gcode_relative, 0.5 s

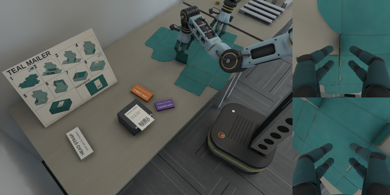R 448 -82 855, 8 41 -91, 55 -78 -30, 33, tips 19 -25 131, 19 25 131, -19 25 131, -19 -25 131. L 546 116 849, 6 -7 -100, 1 -100 7, 32, tips 19 24 131, 19 -24 131, -19 -24 131, -19 24 131. Base. Camera 221 946 1619, 33 -48 -81, -83 -56 -1

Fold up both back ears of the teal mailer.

T1 G91 G1 X-43.6 Y12.6 Z-10.0 A-8.8 B-11.1 C16.0 S39.2
T1 M100 (thumb) 0.0 -2.0 0.0
T1 M100 (index) 0.0 2.9 0.1
T1 M100 (middle) 0.0 3.1 0.1
T1 M100 (ring) 0.0 -1.7 0.0
T2 G91 G1 X0.7 Y1.1 Z-1.1 A1.0 B0.0 C-0.1 S31.9
